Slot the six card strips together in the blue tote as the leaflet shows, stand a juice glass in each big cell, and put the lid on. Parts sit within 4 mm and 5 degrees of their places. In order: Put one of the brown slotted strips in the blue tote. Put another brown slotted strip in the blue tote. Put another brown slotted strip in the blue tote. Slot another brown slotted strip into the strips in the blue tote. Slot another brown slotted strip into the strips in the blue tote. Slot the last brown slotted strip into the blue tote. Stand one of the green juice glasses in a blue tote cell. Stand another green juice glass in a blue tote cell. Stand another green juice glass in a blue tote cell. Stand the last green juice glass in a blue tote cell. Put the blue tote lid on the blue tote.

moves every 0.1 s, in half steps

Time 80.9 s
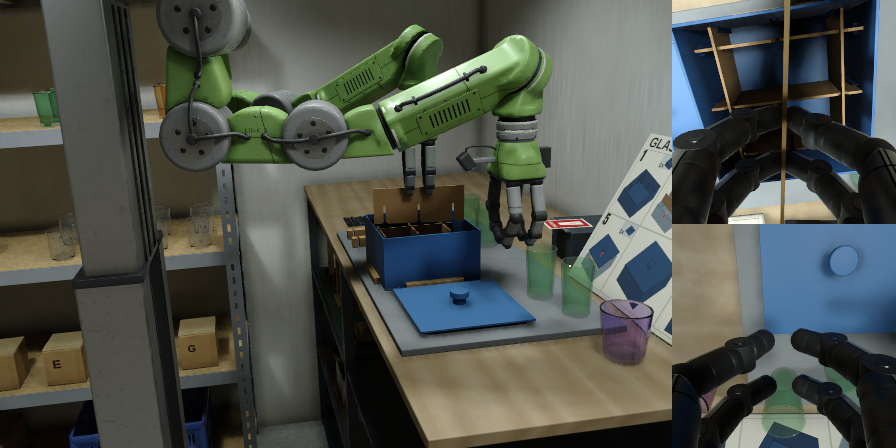C515 R561577494500600500484500599010t518487646i518513646m482513646r482486647e486534495 L532571558499600500501500600000t518507646i518493646m482493646r482507646e465535583

L498522502500482498500e500516500
L498524502500474498500e496512499
L498526502500480500500
L496532499500490500500
L498538500e496522501
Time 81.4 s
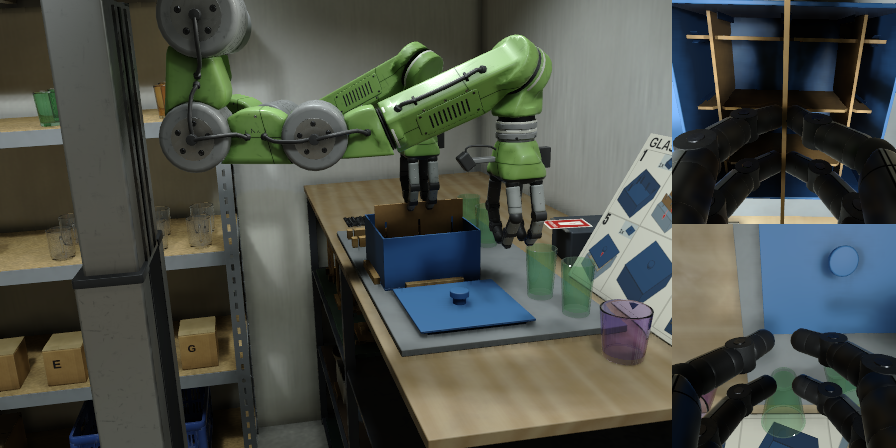C515 R561577494500600500484500599010t518487646i518513646m482513646r482486647e486534495 L532578558500600500487500599000t518507646i518493646m482493646r482507646e464540583

L498542502e493516503
L498544502e492518503
L498544502
L496540501
L498534500
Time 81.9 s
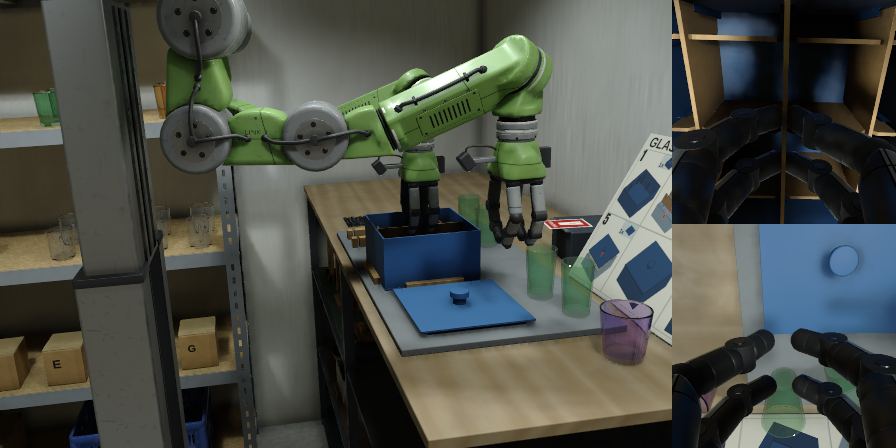C515 R561577494500600500484500599010t518487646i518513646m482513646r482486647e486534495 L532590558499600500487500599000t518507646i518493646m482493646r482507646e462546584

L498526500
L498518502
L498508502
hold
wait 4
L500500502
